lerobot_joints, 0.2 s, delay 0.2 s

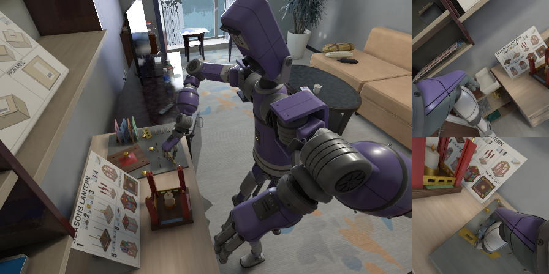R joints 99 56 -128 113 21 -36 82, 432 -199 47, 0 0 -100, 95 31 0, 0, tips 15 40 124, 21 55 125, 4 55 126, -10 40 66. L joints 86 107 -39 103 103 -86 2, 301 500 462, 0 0 -100, -100 0 0, 96, tips 15 12 123, 21 -106 124, 4 -106 125, -13 -107 122. Torso joints 518. Base. Camera 414 689 893, -15 -76 -63, -97 23 -4
{"right_j1.pos": 98.8, "right_j2.pos": 55.7, "right_j3.pos": -128.3, "right_j4.pos": 112.8, "right_j5.pos": 20.8, "right_j6.pos": -36.5, "right_j7.pos": 82.1, "right_grip.pos": 0, "right_thumb_x.pos": 15.3, "right_thumb_y.pos": 39.7, "right_thumb_z.pos": 124.4, "right_index_x.pos": 21.0, "right_index_y.pos": 55.1, "right_index_z.pos": 124.5, "right_middle_x.pos": 4.4, "right_middle_y.pos": 54.5, "right_middle_z.pos": 125.7, "right_ring_x.pos": -10.0, "right_ring_y.pos": 40.2, "right_ring_z.pos": 66.1, "left_j1.pos": 86.0, "left_j2.pos": 107.4, "left_j3.pos": -39.0, "left_j4.pos": 103.1, "left_j5.pos": 103.3, "left_j6.pos": -85.7, "left_j7.pos": 1.8, "left_grip.pos": 100, "left_thumb_x.pos": 15.0, "left_thumb_y.pos": 12.0, "left_thumb_z.pos": 123.1, "left_index_x.pos": 21.1, "left_index_y.pos": -105.7, "left_index_z.pos": 124.2, "left_middle_x.pos": 4.0, "left_middle_y.pos": -106.2, "left_middle_z.pos": 125.3, "left_ring_x.pos": -12.5, "left_ring_y.pos": -106.9, "left_ring_z.pos": 121.5, "t1.pos": 518.2, "forward.pos": 0.0, "left.pos": 0.0, "turn_left.pos": 0.0}

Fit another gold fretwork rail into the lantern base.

{"right_j1.pos": 99.2, "right_j2.pos": 57.9, "right_j3.pos": -125.4, "right_j4.pos": 115.1, "right_j5.pos": 25.2, "right_j6.pos": -38.1, "right_j7.pos": 76.9, "right_grip.pos": 0, "right_thumb_x.pos": 15.5, "right_thumb_y.pos": 46.3, "right_thumb_z.pos": 122.2, "right_index_x.pos": 20.4, "right_index_y.pos": 51.0, "right_index_z.pos": 123.0, "right_middle_x.pos": 3.8, "right_middle_y.pos": 51.8, "right_middle_z.pos": 124.7, "right_ring_x.pos": -10.0, "right_ring_y.pos": 40.2, "right_ring_z.pos": 66.2, "left_j1.pos": 86.0, "left_j2.pos": 107.4, "left_j3.pos": -39.2, "left_j4.pos": 103.2, "left_j5.pos": 103.2, "left_j6.pos": -85.6, "left_j7.pos": 1.8, "left_grip.pos": 100, "left_thumb_x.pos": 15.0, "left_thumb_y.pos": 12.0, "left_thumb_z.pos": 123.1, "left_index_x.pos": 21.1, "left_index_y.pos": -105.7, "left_index_z.pos": 124.2, "left_middle_x.pos": 4.0, "left_middle_y.pos": -106.2, "left_middle_z.pos": 125.3, "left_ring_x.pos": -12.5, "left_ring_y.pos": -106.9, "left_ring_z.pos": 121.5, "t1.pos": 518.8, "forward.pos": 0.0, "left.pos": 0.0, "turn_left.pos": 0.0}
